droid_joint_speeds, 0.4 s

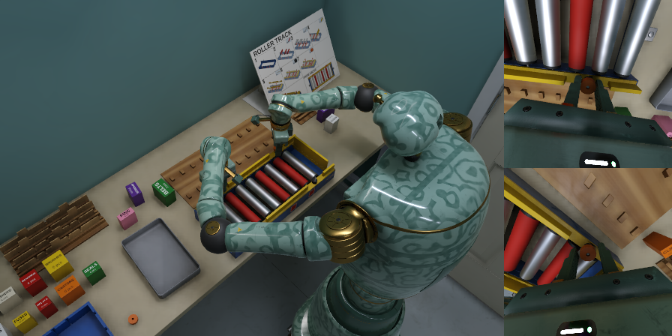R joints 80 11 -79 75 -145 112 153, 524 -31 928, 1 0 -100, 79 -61 0, 37. L joints 75 41 -73 89 111 -113 -103, 524 245 928, -1 0 -100, 9 100 0, 25. Torso joints 339. Base. Camera -160 758 2134, 44 -43 -79, -68 -73 1

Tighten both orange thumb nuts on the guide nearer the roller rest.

[0.17, 0.02, -0.27, -0.01, 0.36, -0.24, -1.73, 0.62, -0.11, -0.03, 0.17, 0.01, -0.01, -0.14, -1.40, 0.66, 0.000, 0.000, 0.000, 0.000]
